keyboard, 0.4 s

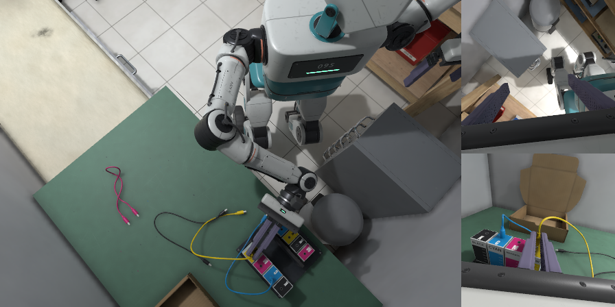R 65 916 -56, -56 23 -80, -82 0 57, 10. L 582 792 432, 0 100 0, -99 0 -13, 128. Base. Camera 1038, 0 97 25, 100 0 0

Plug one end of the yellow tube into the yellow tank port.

R> f10 i1 l1 x10
